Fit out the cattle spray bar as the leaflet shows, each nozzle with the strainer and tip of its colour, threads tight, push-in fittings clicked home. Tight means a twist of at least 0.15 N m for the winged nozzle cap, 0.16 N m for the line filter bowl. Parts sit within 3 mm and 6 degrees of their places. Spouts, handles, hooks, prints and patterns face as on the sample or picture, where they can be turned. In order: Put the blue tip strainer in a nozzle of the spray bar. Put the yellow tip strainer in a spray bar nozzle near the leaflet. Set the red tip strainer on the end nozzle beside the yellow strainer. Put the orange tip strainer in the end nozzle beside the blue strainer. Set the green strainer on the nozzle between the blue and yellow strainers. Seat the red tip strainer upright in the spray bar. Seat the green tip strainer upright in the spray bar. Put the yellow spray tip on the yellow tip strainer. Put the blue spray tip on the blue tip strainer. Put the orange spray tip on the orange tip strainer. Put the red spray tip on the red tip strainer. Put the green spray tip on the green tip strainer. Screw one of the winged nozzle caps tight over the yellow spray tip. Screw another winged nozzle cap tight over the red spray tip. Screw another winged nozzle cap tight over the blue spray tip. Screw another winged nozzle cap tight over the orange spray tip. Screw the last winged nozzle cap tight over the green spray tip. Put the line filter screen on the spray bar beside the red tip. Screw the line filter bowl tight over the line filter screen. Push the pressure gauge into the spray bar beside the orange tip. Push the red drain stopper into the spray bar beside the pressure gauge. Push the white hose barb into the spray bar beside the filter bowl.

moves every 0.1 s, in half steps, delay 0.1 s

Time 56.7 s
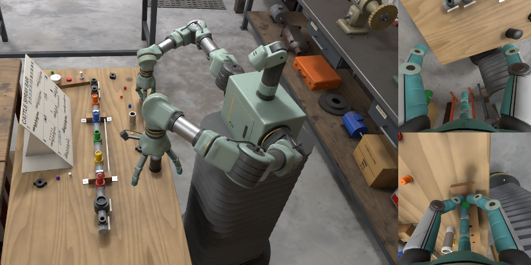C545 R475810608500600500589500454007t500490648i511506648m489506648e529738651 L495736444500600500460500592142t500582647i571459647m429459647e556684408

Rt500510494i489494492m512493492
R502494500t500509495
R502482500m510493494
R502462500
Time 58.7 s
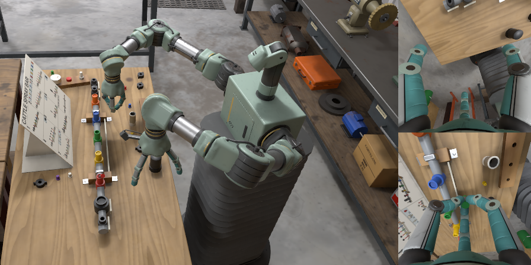C545 R445781553500600500589500454005t500491646i510506646m491505646e484722612 L495736444500600500460500592142t500582647i571459647m429459647e556684408

R446502395
R455510410
R473518443
R490522472
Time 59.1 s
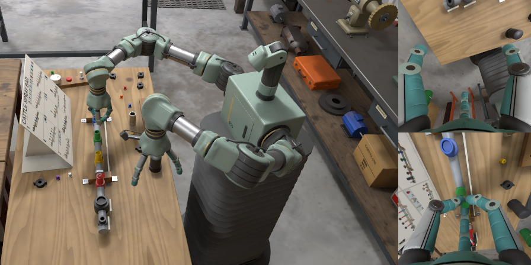C545 R435782534501600500589500454005t500491646i510506646m491505646e475721592 L495736443500600500460500592142t500582647i571459647m429459647e556684408

R499516494
Rt500508496m509492494
hold
hold
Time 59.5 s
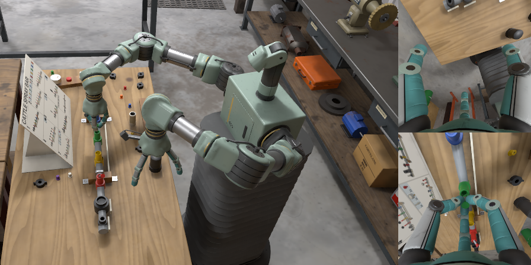C545 R433785531500600500589500454005t500491646i510506646m491505646e474723588 L495736444500600500460500592142t500582647i571459647m429459647e556684408

hold
R500500502
R499502504
R499512506
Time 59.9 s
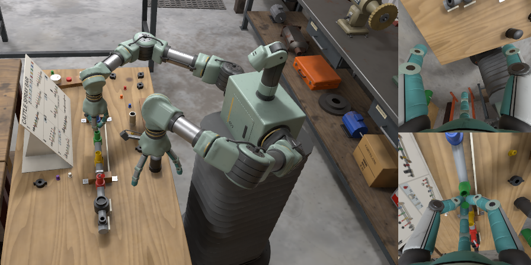C545 R433785531500600500589500454005t500491646i510506646m490505646e474724589 L495736443500600500460500592142t500582647i571459647m429459647e556684408

R501520504
R502524502
R502522500
R504514499
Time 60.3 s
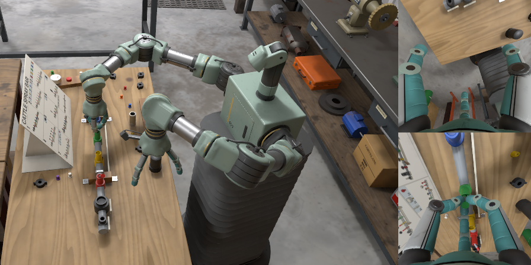C545 R433789532500600500589500454005t500491646i510506646m490505646e474726589 L495736444500600500460500592142t500582647i571459647m429459647e556684408

hold
hold
hold
Rt500506498i493495496m508494496
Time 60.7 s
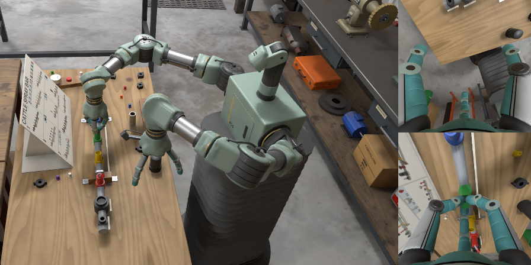C545 R433790531499600500589500454005t500491646i509506646m490505646e474726589 L496736443500600500460500592142t500582647i571459647m429459647e556684408

R502504502t500502499i498498499m503498499
Rt500499500i501500500m499500500
R502504502t500498500i502501500m498501500
Rt500496500i503501500m497501500
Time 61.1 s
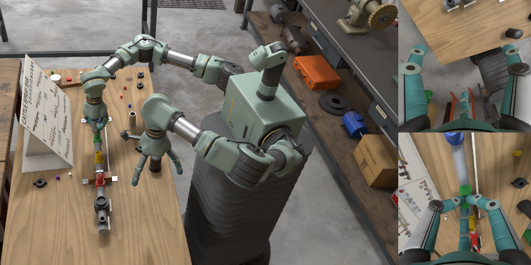C545 R433790531500600500589500454006t500490646i510506646m490506647e474726589 L495736443500600500460500592142t500582647i571459647m429459647e556684408

Rt500495500i503502500m497502500
Rt500493500i505503500m494503500
Ri503502500m494504500
Rm495504500
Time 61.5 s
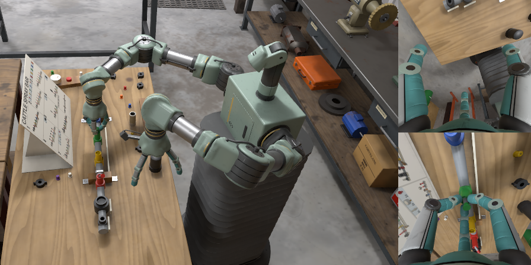C545 R433791532500600500589500454015t500485646i514508646m487507646e474727589 L495736444500600500460500592142t500582647i571459647m429459647e556684408

R504494499t500496500i503502500m496502500
R502480500m498501500
R507464503t500498500m500500501
R531454520m501500500
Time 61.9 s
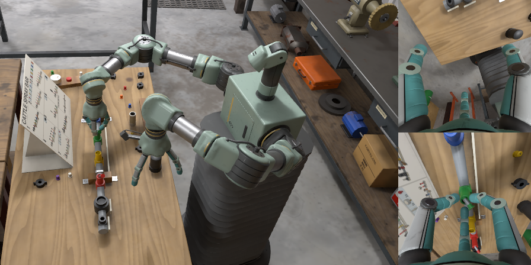C545 R433790532500600500589500454025t500480646i517510646m481511646e474726589 L495736444500600500460500592142t500582647i571459647m429459647e556684408

R562458539
R589472558500498500500
R604490569
R608512572
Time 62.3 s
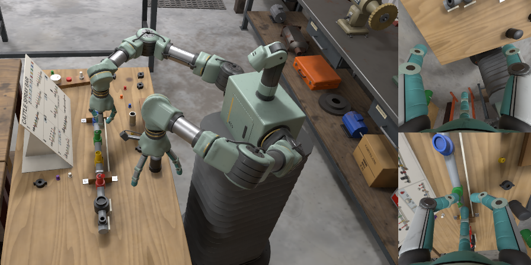C545 R441784537499600500589500454026t500479646i518511646m482510646e477723598 L495736443500600500460500592142t500582647i571459647m429459647e556684408

R606530571
R596556561500498498500
R581578551
R557594536e522542536
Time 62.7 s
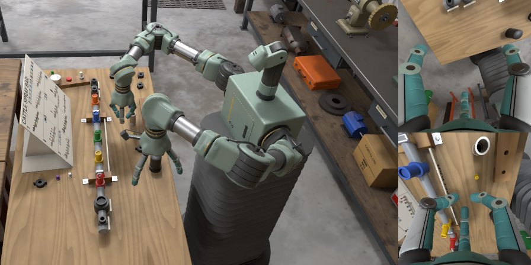C545 R459788550499600500589500455026t500479646i518511646m482510646e485726615 L495736444500600500460500592142t500582647i571459647m429459647e556684408

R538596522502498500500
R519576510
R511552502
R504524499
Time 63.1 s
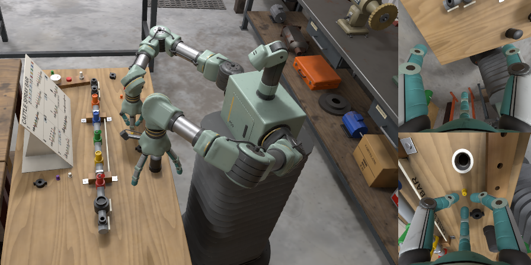C545 R466805555500600500590500456026t500479646i518511646m482510646e489734620 L495736444500600500460500592142t500582647i571459647m429459647e556684407

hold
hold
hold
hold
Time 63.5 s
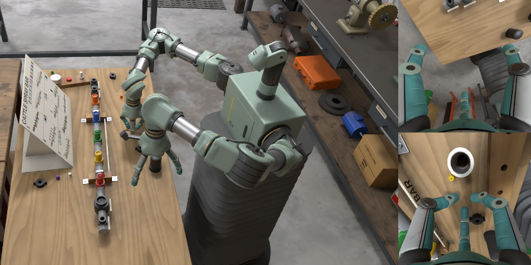C545 R467808555500600500590500456026t500479646i518511646m482510646e488735620 L495736444500600500460500592142t500582647i571459647m429459647e556684407

hold
R502492500500506500500
R502486500500512500500
R497480505500524500500
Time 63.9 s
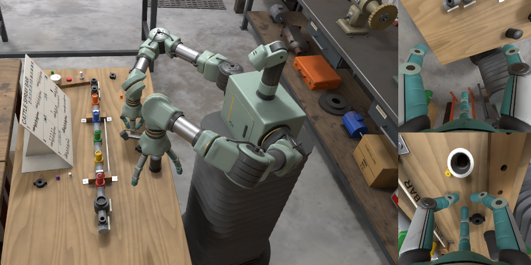C545 R467808555500600500590500456026t500479646i518511646m482510646e488735620 L495736444500600500460500592142t500582647i571459647m429459647e556684407

R494476512500534500500
R488482521500542500500
R485488526500544500500
R482494529500544500500
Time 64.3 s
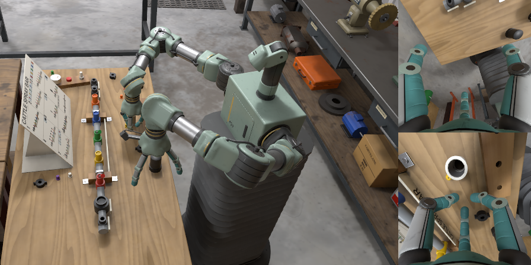C545 R465805557500600500580500440026t500479646i518511646m482510646e490734622 L495736444500600500460500592142t500582647i571459647m429459647e556684407

R482496529500544500500
R482496529500544500500
R483498526500544500500
R487504523500542502500
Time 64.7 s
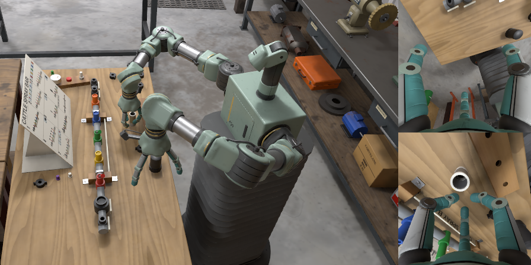C545 R462805562500600500561500421026t500479646i518511646m482510646e492735625 L495736444500600500460500592142t500582647i571459647m429459647e556684407

R490512519500538502500
R494516512500530500500
R499516504500520500500
hold
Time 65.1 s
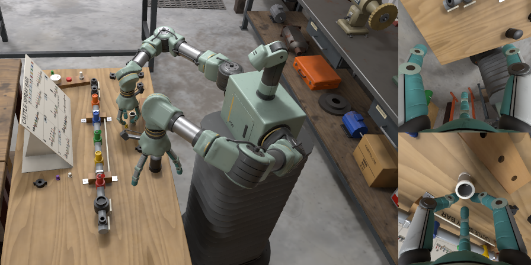C545 R459807566500600500541500409026t500479646i518511646m482510646e493737626 L495736444500600500460500592142t500582647i571459647m429459647e556684407

hold
hold
hold
R502478498500502500500t500491500i508504500m492504500
R499456496t500489500i510505500m490506500
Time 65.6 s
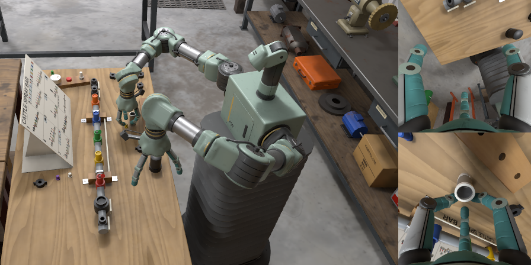C545 R459808566500600500537500407026t500479646i518511646m482510646e493737626 L495736444500600500460500592142t500582647i571459647m429459647e556684407

R493420489500504500500m491505500
R487396478500506500500e483454477
R474386459500506500500
R460392441500508500500
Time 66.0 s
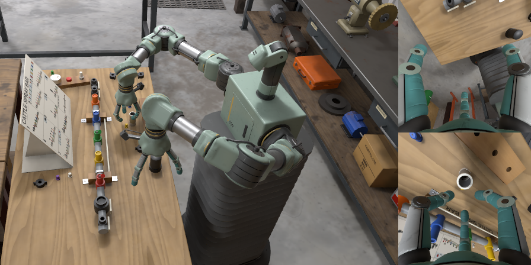C545 R458797564500600500535500406047t500469646i527515646m473516646e493733625 L495736444500600500460500592142t500582647i571459647m429459647e556684407

R448414422502508500500
R434434408502508500500
R428458397500506500500
R425476396500506502500
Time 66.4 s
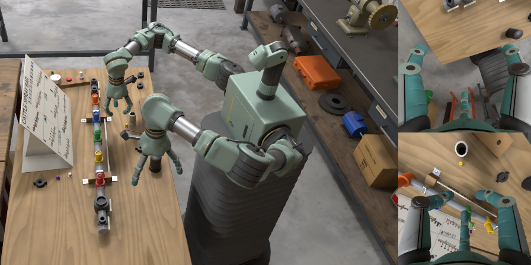C545 R449781552501600500530500405048t500468646i528516646m472516646e484725613 L495736444500600500460500592142t500582647i571459647m429459647e556684407

R431494401500506502500
R440508413500506502500
R463518443
R483524471498504502500
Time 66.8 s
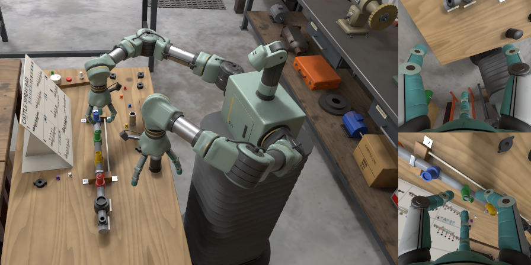C545 R436779535501600501527500404048t500468646i528516646m472516646e475723593 L495736443500600500460500592142t500582647i571459647m429459647e556684408

R498518492
hold
hold
R502498502
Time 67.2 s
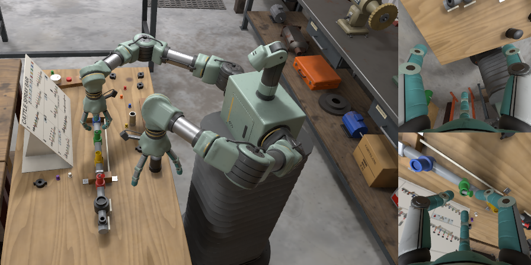C545 R433783531500600500525500403048t500468646i528516646m472516646e474725589 L495736444500600500460500592142t500582647i571459647m429459647e556684407

hold
hold
hold
hold
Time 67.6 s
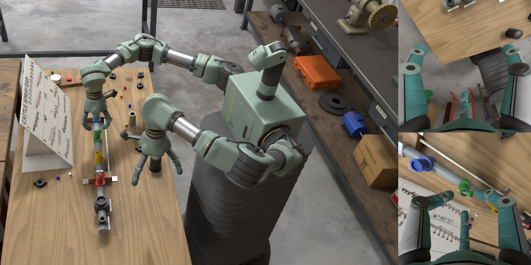C545 R433783531500600500525500403048t500468646i528516646m472516646e474725589 L495736443500600500460500592142t500582647i571459647m429459647e556684407

R502496502
hold
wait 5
R506498499505496503500t500508500i493497500m507496500
R507500496510492506500t500502500i498499500m502499500
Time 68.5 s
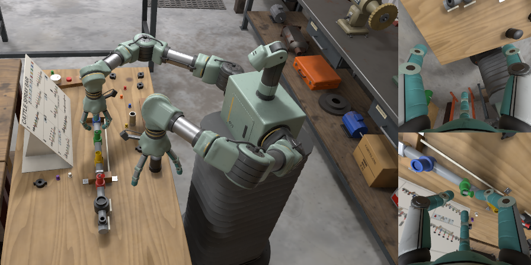C545 R433783531500600500525500403048t500468646i528516646m472516646e474725589 L495736444500600500460500592142t500582647i571459647m429459647e556684407

R509500494514486509500t500505499i493497498m507496498
R509502494517484511500t500505500i496498500m504498500
R511502493519482512500t500504500
R510500492519482512500t500504500m502499501
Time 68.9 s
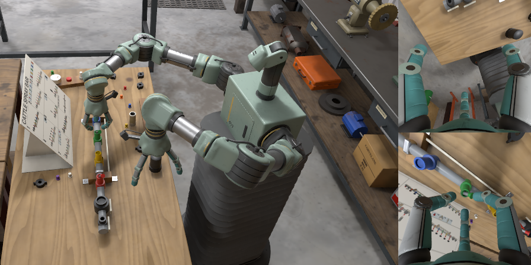C545 R434784531495600507531508405035t500474646i522513645m478513646e474724587 L495736444500600500460500592142t500582647i571459647m429459647e556684407

R511500493519482512500t500501500m501499500
R511502493519482512500t500504499i495497498m505497498
R511502493520482514500t500501500i499499500m501499500
R509502494520482514500t500503499i495497498m505497498
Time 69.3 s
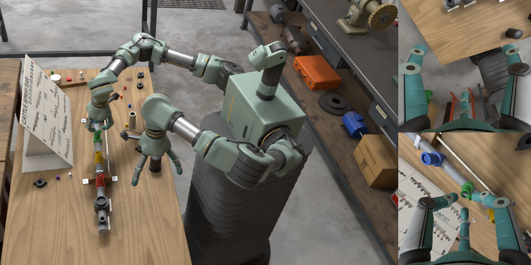C545 R435784530486598517541521411029t500478646i520512646m481511646e473721583 L495736443500600500460500592142t500582647i571459647m429459647e556684407

R511502493520482514500t500500501i500500501m500500501
R511502493519482512500t500503499i496498499m504498499
R511502493519484512500t500498501i502501501m498501501
R511502493519482512500i502501501
